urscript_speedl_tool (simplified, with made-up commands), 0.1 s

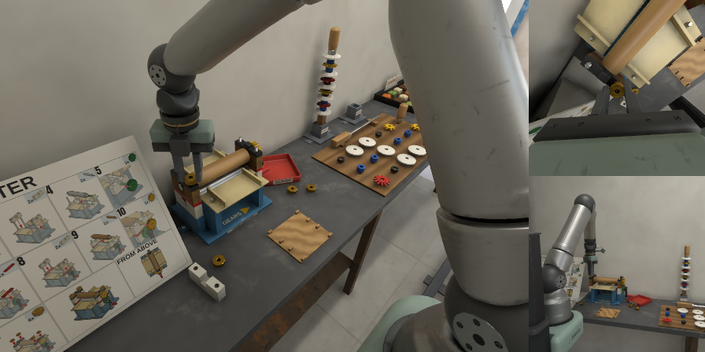R -147 392 495, 0 100 0, 100 0 2, 25. Base. Camera 569, 1 62 78, 100 -2 0

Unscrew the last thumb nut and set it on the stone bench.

speedl(in_tool([0.000, 0.000, 0.000, 0.01, 0.00, -2.10]), a=5)
rq_move(255)
set_base([0.000, 0.000, 0.00])
